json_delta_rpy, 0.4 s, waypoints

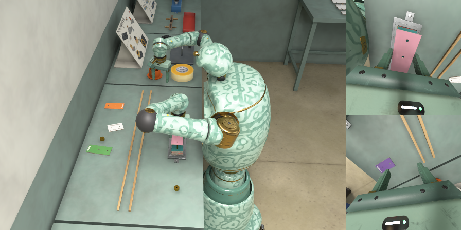R 398 -370 162, -1 -1 -100, 94 -34 0, 73. L 282 23 91, 1 0 -100, 100 0 1, 54. Base. Camera 246 1274 1251, 4 -77 -64, -100 -6 1

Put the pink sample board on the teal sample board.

{"right": {"position": {"x": 0.2, "y": 0.6, "z": 0.3}}, "left": {"position": {"x": -2.3, "y": 0.9, "z": -7.5}, "rotation": {"roll": 0.2, "pitch": 0.7, "yaw": -0.1}, "grip": 0.40}, "base": {"forward": 0.2, "left": 0.2, "turn_left": -0.1}}
